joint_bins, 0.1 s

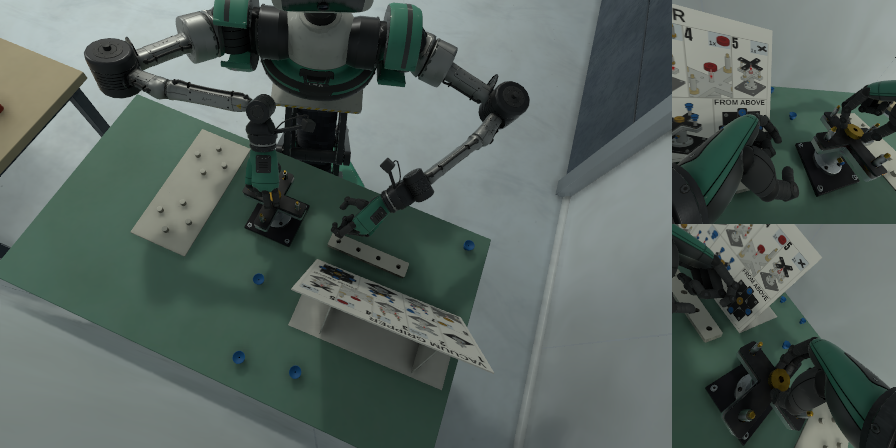R joints 111 50 -93 134 64 -83 82, 423 -81 151, 0 0 -100, 100 7 0, 29, tips 16 26 124, 24 69 125, 7 69 125, -10 42 57, -22 41 51. L joints 76 70 -76 119 108 -32 31, 459 81 126, -24 -73 -64, -95 32 0, 24, tips 16 -20 107, 17 -74 107, 7 -44 74, -9 -40 66, -21 -39 59. Torso joints 233. Base. Camera 839 39 1004, -38 5 -92, -6 100 8

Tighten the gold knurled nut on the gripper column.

129 111 126 118 136 104 171 36 128 128 128 128 128 128 128 128 128 128 128 128 128 128 128 127 128 128 128 128 128 128 64 128 128 128 128 128 128 128 128 128 128 128 128 128 128 128 129 128 128 128
